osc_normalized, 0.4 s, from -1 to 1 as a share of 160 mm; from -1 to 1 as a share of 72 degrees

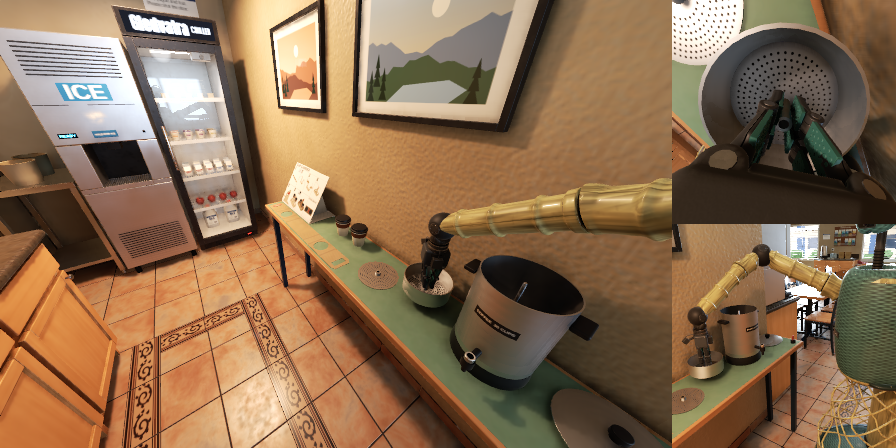R 827 -75 865, 0 1 -100, 18 -98 -1, 13. Base. Camera 135 31 1453, 81 30 -50, 34 -94 0

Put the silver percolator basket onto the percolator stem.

[-0.034, 0.077, 0.566, -0.001, 0.002, -0.046, 1.00, 0.000, 0.000, 0.000]
